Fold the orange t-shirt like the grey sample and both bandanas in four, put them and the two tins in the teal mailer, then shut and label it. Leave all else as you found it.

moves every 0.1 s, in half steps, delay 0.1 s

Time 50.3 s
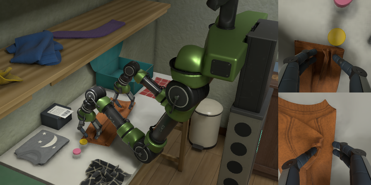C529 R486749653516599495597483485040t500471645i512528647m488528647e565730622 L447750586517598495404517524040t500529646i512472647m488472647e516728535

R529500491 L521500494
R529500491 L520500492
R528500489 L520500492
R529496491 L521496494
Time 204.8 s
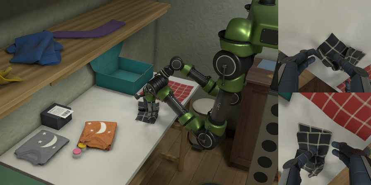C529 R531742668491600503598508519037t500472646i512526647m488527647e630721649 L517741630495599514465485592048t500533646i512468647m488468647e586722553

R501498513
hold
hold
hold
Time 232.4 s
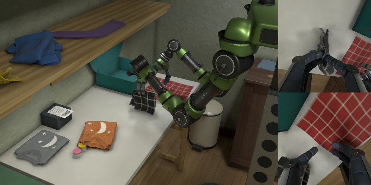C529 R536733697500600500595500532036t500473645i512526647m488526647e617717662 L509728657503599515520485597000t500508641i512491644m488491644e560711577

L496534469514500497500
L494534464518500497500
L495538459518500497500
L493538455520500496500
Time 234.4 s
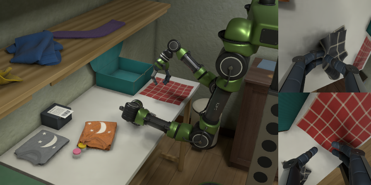C529 R536733697500600500595500532036t500473645i512526647m488526647e617717662 L504751626511585552517447583000t500508642i512492644m488491644e576721553

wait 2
L500498494t500488494i500510496m500510496
L498496490t500497499i500502499m500502499
L499494486t500508503i500492502m500492502
L499494486t500511504i500490503m500490503
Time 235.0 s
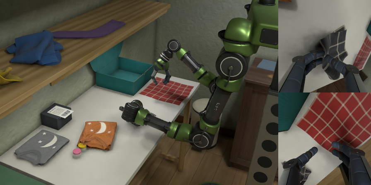C529 R536733697500600500595500532036t500473645i512526647m488526647e617717662 L504751626511585552517447583000t500508642i512492644m488491644e576721553

L499496487t500515503i500486502m500487502
L499496487t500508502i500493501m500494501
L499494486t500507500i500493500m500494500
L500492483t500504500m500496500
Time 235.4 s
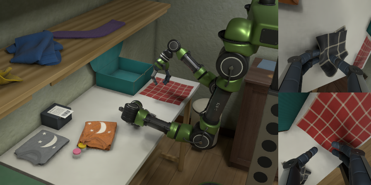C529 R536733697500600500595500532036t500473645i512526647m488526647e617717662 L503751623511585552517447583025t500522645i512480646m488479647e576721552

L498490479498500501500
L497488475494500500500t500502500i500498500m500498500
L496482474490500502500
L496476474486500503500m500499500
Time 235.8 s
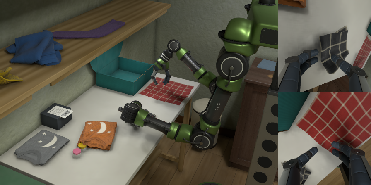C529 R536733697500600500595500532036t500473645i512526647m488526647e617717662 L503749620511586551517448584033t500526645i512476646m488476647e576721552

L499468481481500506500
L500462489472500507500i500499500m500499500
L502456499468500506500
L502452506464500508500t500501500m500499500
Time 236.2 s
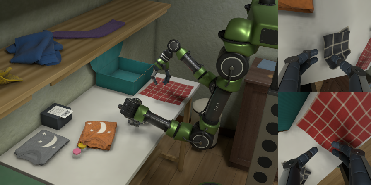C529 R536733697500600500595500532036t500473645i512526647m488526647e617717662 L502745617509591542518457589034t500526645i512475646m488475647e575721552

L504448509464500508500
L504450509467500509500
L505464507476498505500
L503480503
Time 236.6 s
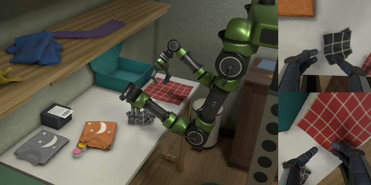C529 R536733697500600500595500532036t500473645i512526647m488526647e617717662 L502737617505597523520477595036t500527645i512474646m488474647e570719556

hold
hold
hold
R491504471501504497500i500499500
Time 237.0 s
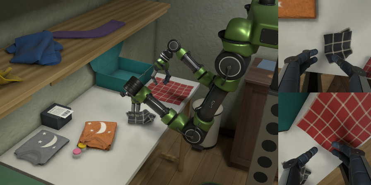C529 R536733697500600500595500532036t500473645i512526647m488526647e617717662 L502735618504598517519482597036t500527645i512474646m488474647e569719558

R481510441502510495500t500501500m500499500
R472514419502512495500
R471516410502514493500i500499500
R470516409502514493500m500499500 L501498497
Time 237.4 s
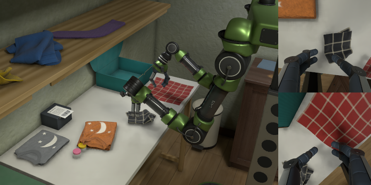C529 R533734690503600500596497528035t500474645i512525647m488525647e616718659 L502735618504598517519482597036t500527645i512474646m488474647e569719558

R470516409502516493500
R468516409502516493500t500501500i500499500m500499500
R469516411502516493500
R469516411502514493500t500504499i500496499m500497499
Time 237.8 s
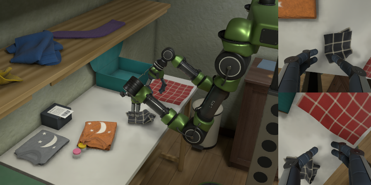C529 R528737675507600501598493520034t500474645i512525647m488525647e615718654 L502735618504598517519482597036t500527645i512474646m488474647e569719558

R469516411502514493500t500501500i500499500m500499500
R471516410502514493500t500503499i500497499m500497499
R471514417502514493500t500499500i500501500m500500501
R479510442
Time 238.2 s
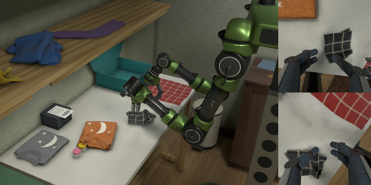C529 R523740660512599502599488511029t500477645i512523646m488523646e612717650 L502735617504598517519482597036t500527645i512474646m488474647e569719558

Rt500499501
hold
R501498497
Rm500500499
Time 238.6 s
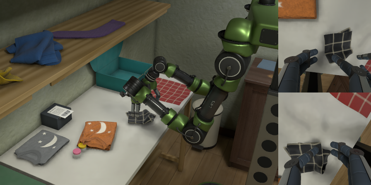C529 R520741653514599502599486507030t500476646i512523646m488523647e610716647 L502735617504598517519482597036t500527645i512474646m488474647e569719558

hold
hold
R504514499500486500500
R506528500500470500500
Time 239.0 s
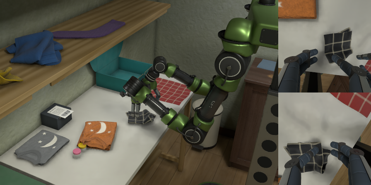C529 R520741653514599501599486508030t500476646i512523646m488523646e610716647 L502735617504598517519482597036t500527645i512474646m488474647e569719558

R509540501500458500500
R507542502498456501500
R505536502498468501500
R503528501
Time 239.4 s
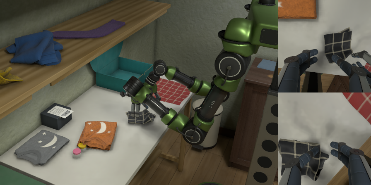C529 R521748653514599504595486529030t500476646i512523646m488523646e612717648 L502735617504598517519482597036t500527645i512474646m488474647e569719558

R503522501
R502518499
R503518501
R502516499
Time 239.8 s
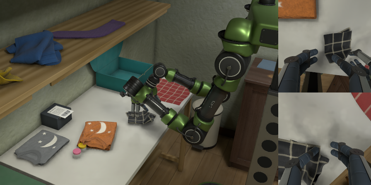C529 R521751653513599504593486533030t500476646i512523646m488523646e613718648 L502735617504598517519482597036t500527645i512474646m488474647e569719558

R504512499
R507506497
R516504496
R523504493t500499500
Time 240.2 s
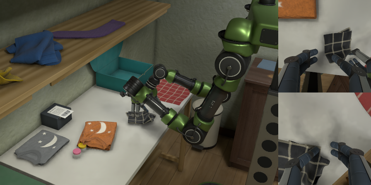C529 R521753653512599504593487533029t500477645i512523646m488523646e614718648 L502735617504598517519482597036t500527645i512474646m488474647e569719558

R529504493
R531504492
R533504491
R530504490
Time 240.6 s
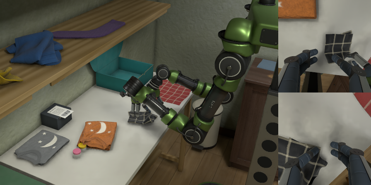C529 R525753652512599504593487533030t500476645i512523646m488523646e617719648 L502735617504598517519482597036t500527645i512474646m488474647e569719558

R530504490
R529502491t500498501
R523502493
hold
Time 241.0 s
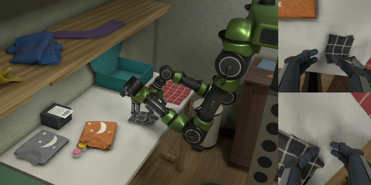C529 R529753651512599504593487533030t500476645i512523646m488523646e621720647 L502735617504598517519482597036t500527645i512474646m488474647e569719558

hold
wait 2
R504492500
R505482502
R504472505 L503500501
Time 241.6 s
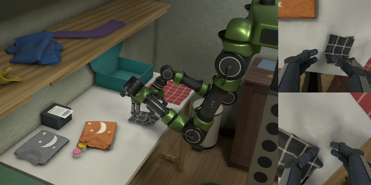C529 R531753650513599504593487533031t500475646i512523646m488523646e622720647 L502735617504598517519482597036t500527645i512474646m488474647e569719558

R502466510m500501500 L503500503
R500468517501506502500 L505500507497488499500
R501472523500512504500i500501500 L504500509494474500500i500499500
R499476530500516506500 L505500513493464498500
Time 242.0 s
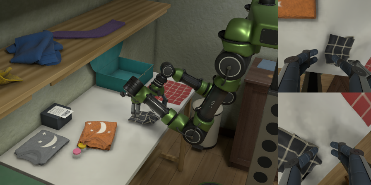C529 R531749651513599504593486533032t500475646i512523646m488523646e621720647 L502735618504598517519482597036t500527645i512474646m488474647e569719558

R499480535498516507500i500502500m500501500 L506502515491460499500
R498480539498518507500 L507502517491460499500
R497482540498518507500t500498499m500502500 L507502517491458499500t500501500i500499500m500499500
R497480540500518506500i500501500 L507502517491458499500
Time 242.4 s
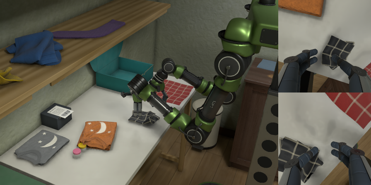C529 R530745656510599503596490525033t500475646i512525646m488524646e621720648 L503735620502599513499487599036t500527645i512474647m488474647e571719558

R497480540500518506500i500501500m500502500 L507502517493458498500
R497480540500518506500t500499500 L507502517493458498500
R497480540500518506500t500499500i500502500 L507502517491458499500t500501500m500499500
R498482539498518507500m500501500 L507502517491458499500
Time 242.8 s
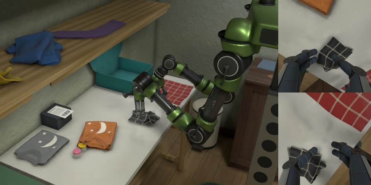C529 R529742664506600501599494514036t500473645i512526646m488526646e621720650 L504736623500600508473492596038t500528645i512473647m488473647e574720559

R498482539498518507500t500498500i500502500m500501500 L507502517491458499500
R498482539499518509500m500501500 L507502517491458499500
R498482538500518506500 L506502515491462499500
R498486527 L504500511494472500500
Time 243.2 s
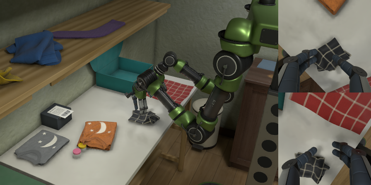C529 R528739671502600500600498503040t500471645i512528646m488527646e620719651 L505737626500600503450498587039t500529645i512473647m488473647e574719561

R500492515501506502500
hold
R502498499
hold
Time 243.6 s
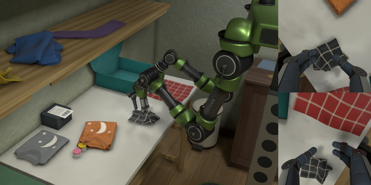C529 R528737674500600500600500498040t500471645i512528646m488528646e620719652 L505737627500600500440500580039t500529645i512473647m488472647e574719562

hold
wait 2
B500494500
B500483500
B501471501
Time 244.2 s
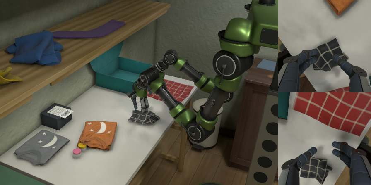C529 R528737674500600500600500498040t500471645i512528646m488528646e620719652 L505737627500600500440500580039t500529645i512473647m488472647e575719563

B502460501
B502451501
L503498503500500500500 B501444502
B501439502
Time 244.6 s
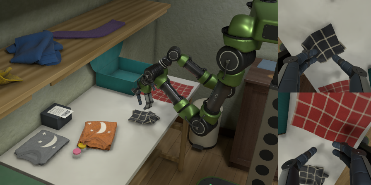C529 R535737689500600500600500498040t500471645i512528646m488528646e627719667 L512737642500600500440500580039t500529645i512473647m488472647e582719578

B502436502
B502435502
B502437502
B502441501
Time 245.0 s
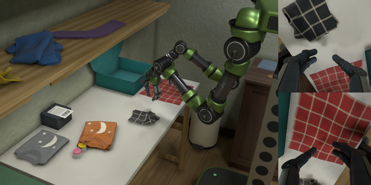C529 R546737713500600500600500499040t500471645i512528646m488528646e638719692 L524737666500600500439500579039t500529645i512473647m488472647e594719602

B502447501
B501454501
B501464501
B501475501
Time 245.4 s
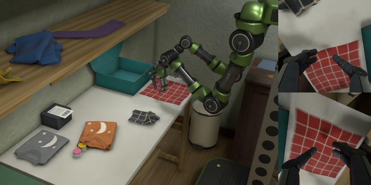C529 R555737733500600500600500499040t500471645i512528646m488528646e648719713 L532737686500600500439500579039t500529645i512473647m488472647e604719623

B500487500
hold
hold
hold
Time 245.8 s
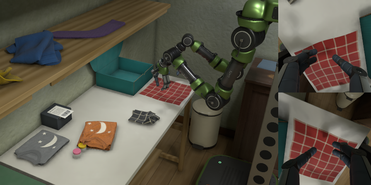C529 R559737741500600500600500500040t500471645i512528646m488528646e651719720 L536737694500600500439500579039t500529645i512473647m488472647e607719630

hold
hold
R506524504500502500500 L505524507
R510550503500504500500t500503500i500497500m500497500 L504550509t500499500m500501500
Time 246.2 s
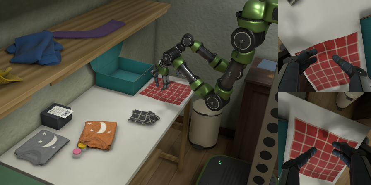C529 R558737740500600500600500500040t500471645i512528646m488528646e651719719 L536737693500600500439500579039t500529645i512473647m488472647e606719629

R512570504t500501500i500499500m500499500 L504572509
R513574506501504502500t500503500i500497500m500497500 L504574511
R510560504499504503500t500500501i500501500m500501500 L504562509
R506544504i500501500 L504544505
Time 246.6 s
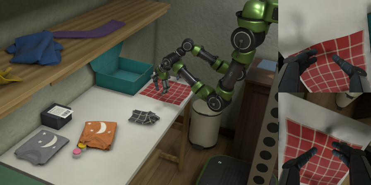C529 R560747741500600500600500498037t500472645i512526646m488526646e655720718 L536746695500600500439500579038t500528645i512473647m488473647e609720628

R503530501t500499500i500501500 L503530501
R503524501 L503524501
R502514499
hold
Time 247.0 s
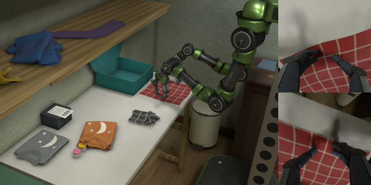C529 R560753742500600499600500496038t500472646i512527646m488527646e658721718 L537753696500600500439500579038t500528645i512473647m488473647e610720627

hold
hold
Rt500502500i500499500m500499500 Lt500497500i500502500m500502500
Rt500507498i500495499m500495499 Lt500491498i500506499m500507499
Rt500502499i500499500m500499500 Lt500486495i500511497m500511497
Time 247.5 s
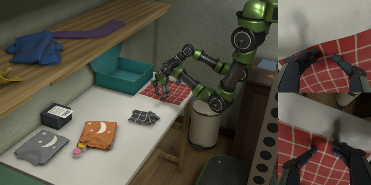C529 R560754742500600500600500496037t500472645i512527646m488527646e658721718 L537754696500600500439500579037t500527645i512473646m488473647e610720627

Rt500507498i500495499m500494499 Lt500487496i500511498m500511497
Rt500509498i500492499m500492499 Lt500506502i500497501m500496501
Rt500508498i500493499m500493499
R502500499t500504500i500496500 Li500491502
